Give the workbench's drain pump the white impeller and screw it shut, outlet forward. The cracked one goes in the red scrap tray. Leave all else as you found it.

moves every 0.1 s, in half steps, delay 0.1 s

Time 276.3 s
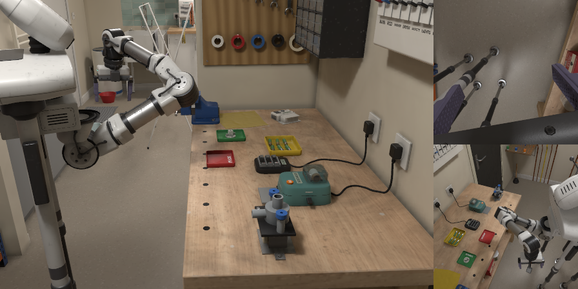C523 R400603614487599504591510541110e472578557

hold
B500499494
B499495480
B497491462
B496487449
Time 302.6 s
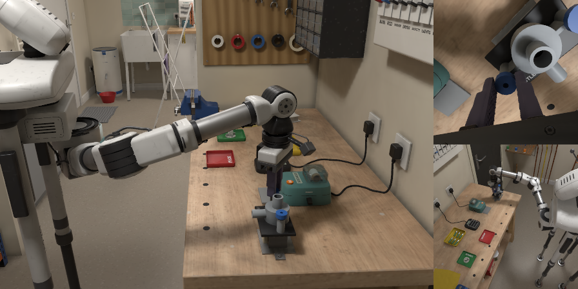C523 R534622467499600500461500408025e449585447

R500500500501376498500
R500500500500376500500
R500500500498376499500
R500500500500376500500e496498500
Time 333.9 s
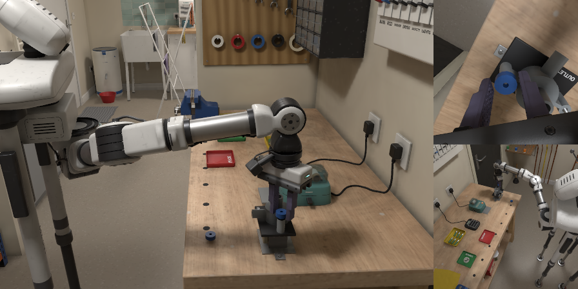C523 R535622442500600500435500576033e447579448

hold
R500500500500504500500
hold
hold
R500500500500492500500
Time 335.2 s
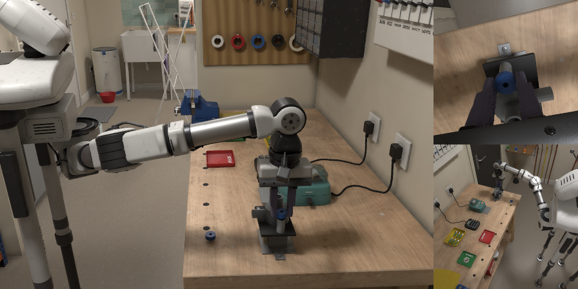C523 R535622442499600501401499484025e447582447

R501500498498376499500
R501500498498376499500
R503500499498376499500
R503500499498376499500
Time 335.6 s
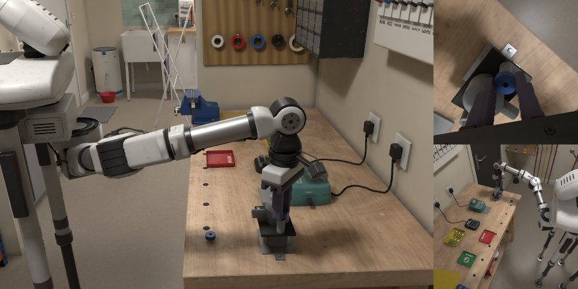C523 R535622442499600501451500413025e448585446

R503500499500376500500
R503500499501378498500
R503500499499378497500
R502500501499376497500
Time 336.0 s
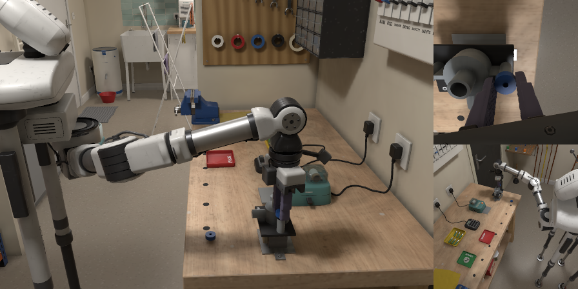C523 R535622442499600501537501407025e449587446

R502500501501376498500
R502500501501376498500
R502500501499376497500
R502500501499376497500
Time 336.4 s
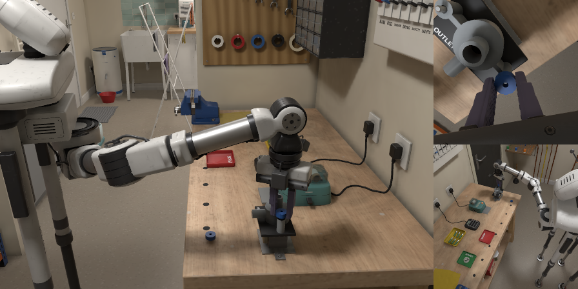C523 R535622442499600501596501471025e449589445

R502500501501376498500
R500500500501376498500
R500500500501376498500
R499500502501384498510
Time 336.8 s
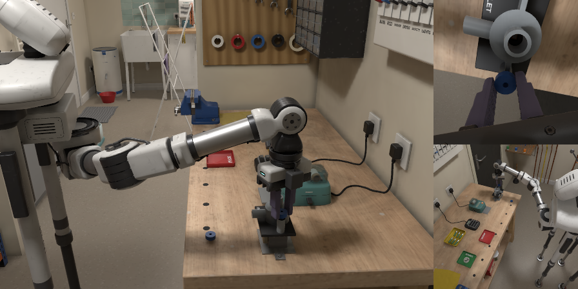C523 R535622442499600500582501557025e450591445

R499500502501426498508
R500500500501470498500
hold
hold
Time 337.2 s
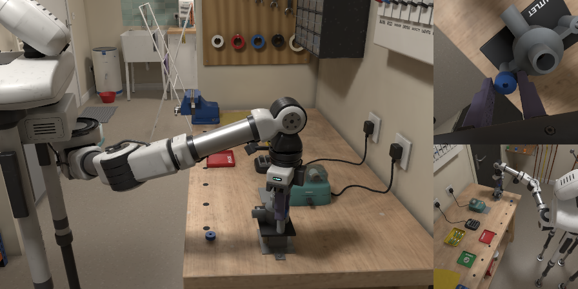C523 R535622442499600500539500592033e450591445

R500500500500502500500
hold
hold
R500500500500550500500
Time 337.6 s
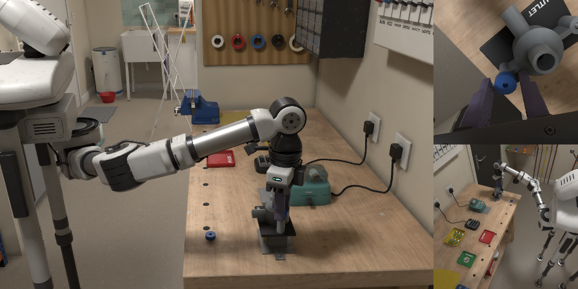C523 R535622442500600500540500592033e450591445

R500500500500600500500
R498500499500622500500
R498500499502624501500
R500500500502624501500
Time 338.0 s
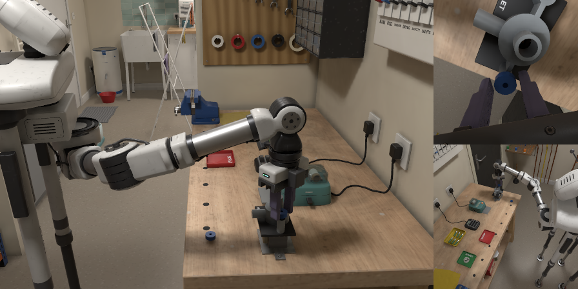C523 R535622442500600500583500556033e449590445

R502500501500624500500
R502500501500622500500
R500500500500622500500
R498500499500624500500
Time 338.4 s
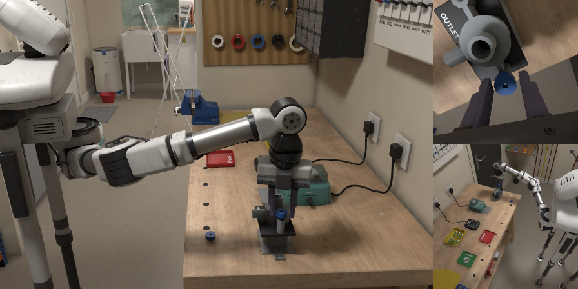C523 R535622442499600500595501470033e449589445

R499500502500624500500
R499500502500624500500
R500500500500624500500
R500500500500624500500
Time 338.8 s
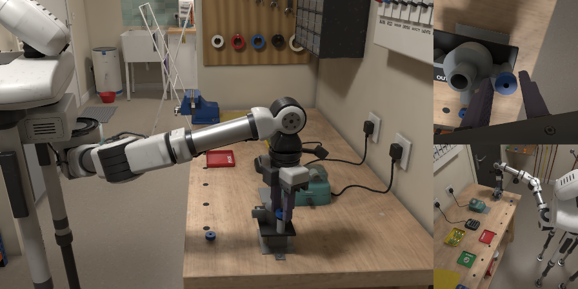C523 R535622442499600500536501407033e449587446

R500500500500624500500
R500500500500624500500
R500500500501622498500
R500500500500622500500
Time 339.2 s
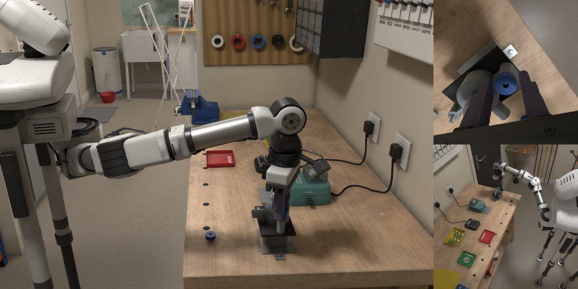C523 R535622442499600500449500414033e448585446

R500500500502624501500
R502500501500624500500
R500500500500616500467
R498500499500574500500
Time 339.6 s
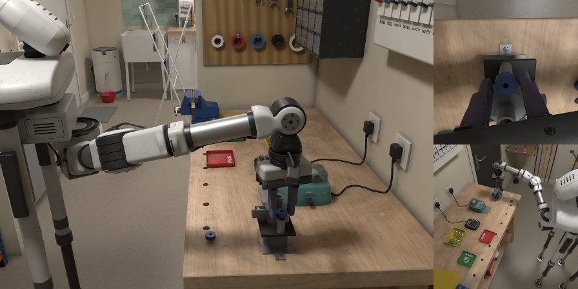C523 R535622442499600501401500486033e447582447

hold
R500500500500504500500
hold
hold
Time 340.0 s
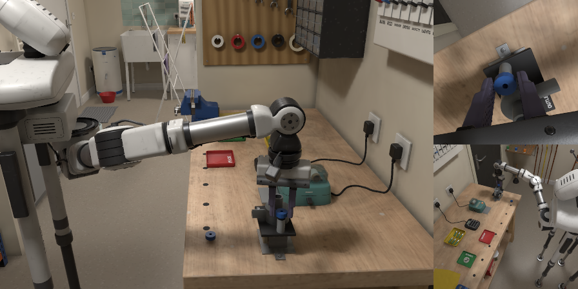C523 R535622442500600500402500518025e447581447

R500500500500492500500
R500500500500450500500
R500500500500404500500
R500500500500382500500
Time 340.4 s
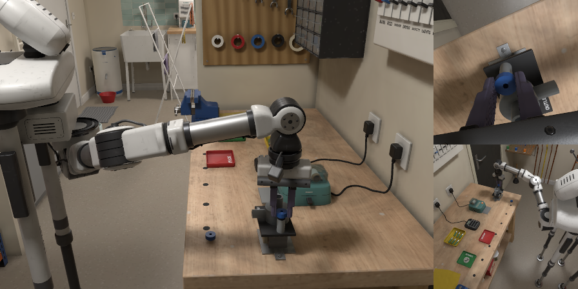C523 R535622442500600500400500504024e447581447

R499500502500378500500
R500500500500376500500
R500500500498376499500
R500500500498376499500
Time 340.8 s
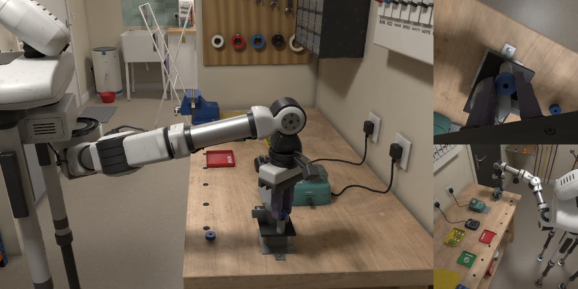C523 R535622442499600501433500426024e448584446

R500500500500376500500
R500500500500376500500
R500500500498376499500
R500500500498376499500
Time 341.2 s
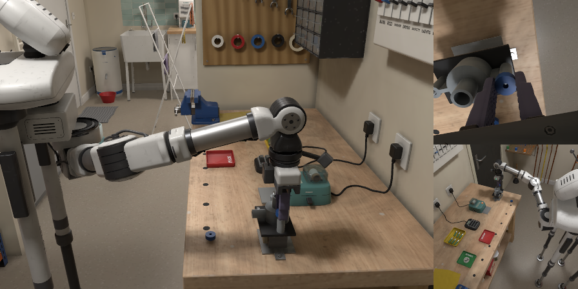C523 R535622442499600501516501401024e448587446

R500500500500376500500
R500500500500376500500
R500500500498376499500
R500500500498376499500
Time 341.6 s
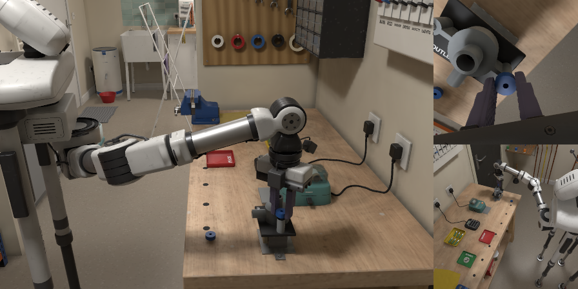C523 R535622442499600501587501451024e449589445

R500498500498378499500
R500496500498378499500
R500494500500376500500
R500492500500376500500
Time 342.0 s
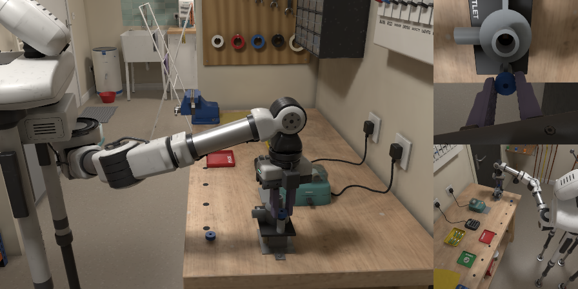C523 R535622442499600500593501537024e449590445

R500496500500384500500
R500498500500426500500
R500500500500472500500
R500500500
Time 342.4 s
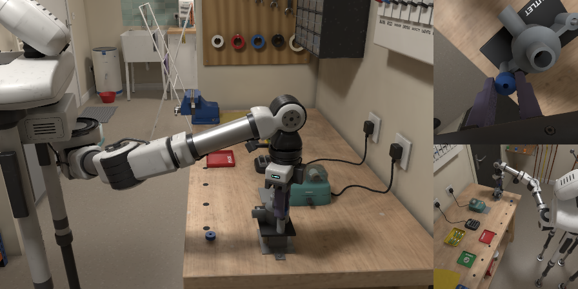C523 R535620442499600500542500591024e450591445

hold
R500496500
R500482500
R497464501500502500500
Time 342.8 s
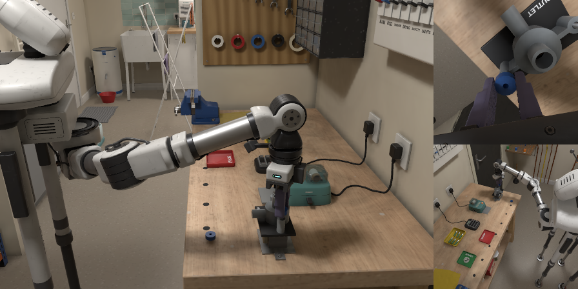C523 R535620442499600500540500592024e450590445

R491442499500512500500
R484430500500524500500
R469444498500540500500
R451474496500554500500
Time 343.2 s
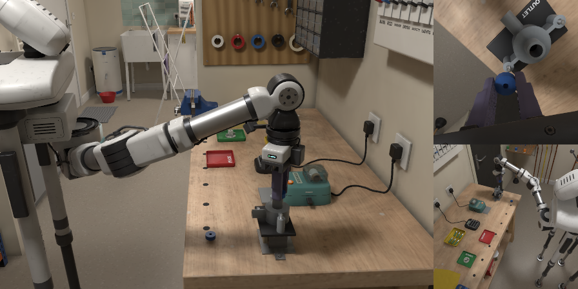C523 R533608442499600500551500586024e450585448

R432516492500562500500
R422548493500566500500
R420572494502570501500e400514442
R421584492502570501500e401510452
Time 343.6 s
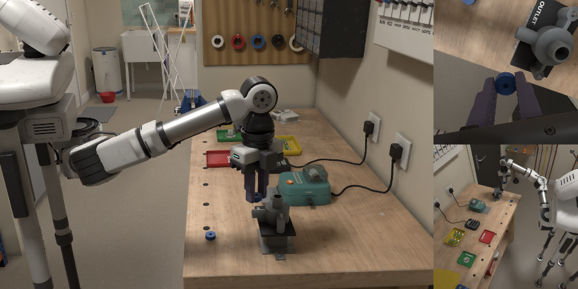C523 R518612441500600499584500555024e437585439

R422590493502566501500e405520459
R429594494503562499500e416530466
R442594495503552499500
R454592495500538500500
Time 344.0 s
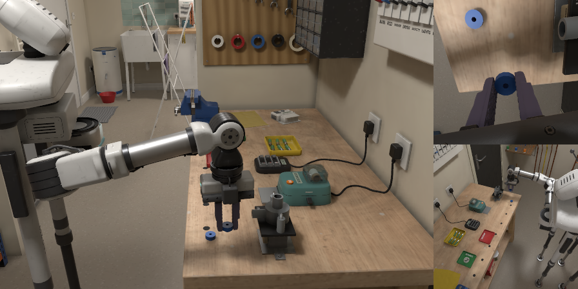C523 R503631440500600500599500511024e417589431

R473576498500520500500
R489556498500508500500
R498536499
R500522500500500500514
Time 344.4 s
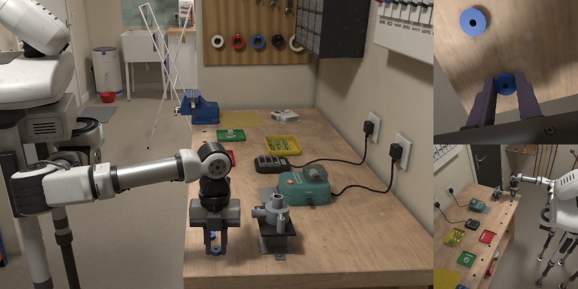C523 R498646439500600500600500497024e409595427

R500512500
hold
hold
hold
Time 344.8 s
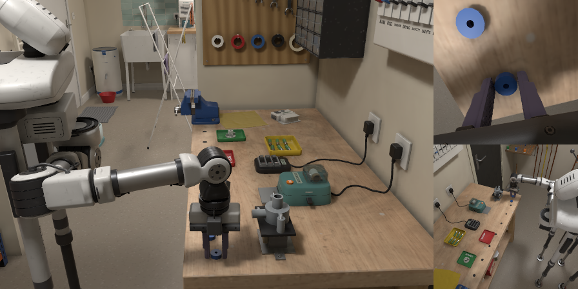C523 R498648439500600500600500497036e409597427

R500498500
hold
hold
hold
R500478500500506500500
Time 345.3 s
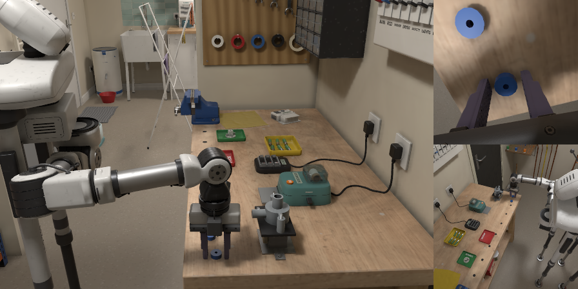C523 R498648439500600500600500497038e409597427

R502454501500516500506
R505436503501528498500
R511428504501540494500
R518428509503556490500
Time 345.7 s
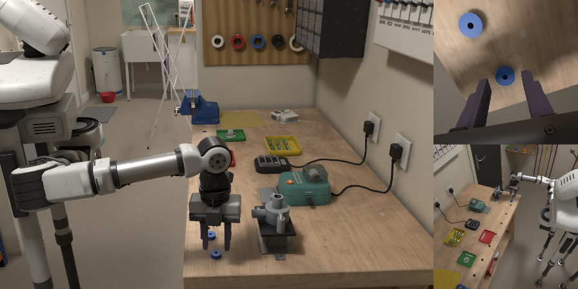C523 R498640440501600500599499486044e409592428

R527430514504566486500
R536434517508572484500
R545438522509572482500e514480511
R551448524511574481500e525496506
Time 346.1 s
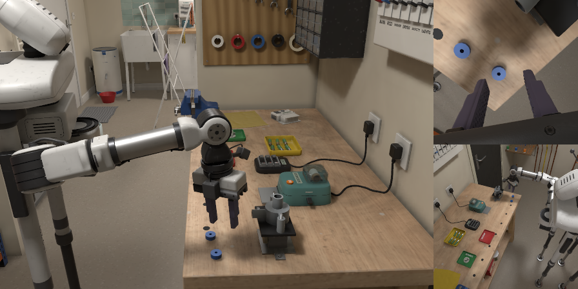C523 R504625442510599501583492444044e410584431

R558454528514572480500e528496508
R562458528519572481500e536506506
R563464531519568481500e540504508
R565470532518560483500e543504510
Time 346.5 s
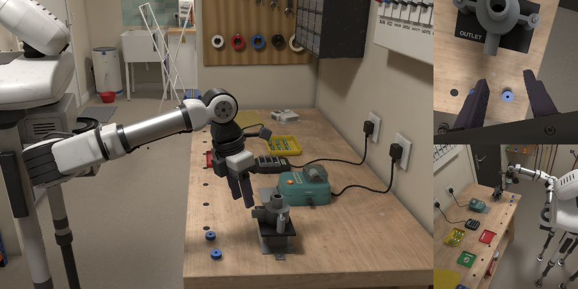C523 R516615447524597501541491409044e416583433

R563476531515548486500e548510510
R554490523512532491500e544516508
R540504515509520493500e529512506
R521506508
